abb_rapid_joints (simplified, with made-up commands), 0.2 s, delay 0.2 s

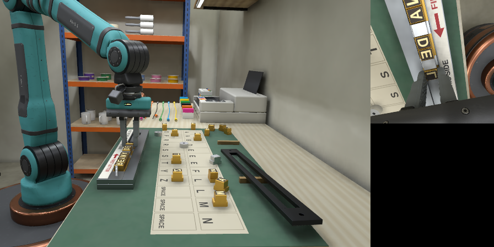R joints 24 -8 125 0 63 -129, 494 -193 48, 0 0 -100, -97 -25 0, 19. Camera 777 -855 263, -19 96 -22, 98 20 3
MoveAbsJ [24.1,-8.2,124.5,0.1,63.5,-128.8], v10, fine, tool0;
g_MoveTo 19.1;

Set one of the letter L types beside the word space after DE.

MoveAbsJ [24.2,-8.1,124.5,0.2,63.5,-129.0], v10, fine, tool0;
g_MoveTo 32.1;
